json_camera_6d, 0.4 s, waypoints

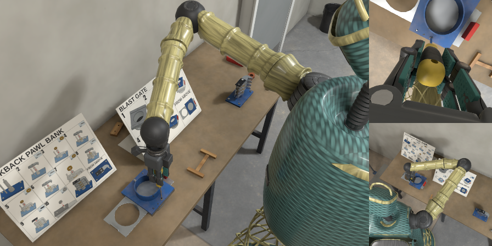R -88 182 1115, 0 68 73, 43 -66 61, 31. Base. Camera 2028, 0 -68 -74
{"arm": {"position": [-0.088, 0.182, 1.115], "rotation": [-0.902, -0.319, 0.290, 0.431, -0.661, 0.614], "gripper": 0.031}, "base": [0.000, 0.000, 0.000]}

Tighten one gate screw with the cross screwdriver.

{"arm": {"position": [-0.090, 0.184, 1.117], "rotation": [-0.283, -0.701, 0.655, 0.959, -0.203, 0.197], "gripper": 0.010}, "base": [0.000, 0.000, 0.000]}
